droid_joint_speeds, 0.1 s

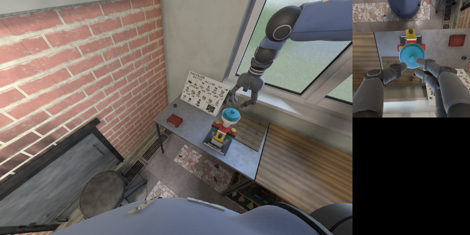R joints 125 53 -123 123 -76 14 105, 634 -329 1208, 2 1 -100, 62 78 1, 21, tips 0 -22 176, 15 21 178, -15 21 178. Torso joints 859. Base. Head 2 50. Camera 133 -6 1670, 64 3 -77, 4 -100 -1

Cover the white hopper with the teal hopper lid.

[0.08, -0.01, 0.03, -0.02, -0.06, 0.10, -0.02, 0.86, 0.000, 0.000, 0.000, 0.000, 0.000, 0.000, 0.000, 0.000, 0.000, 0.004, 0.000, 0.000, 0.00, 0.00, 0.00]
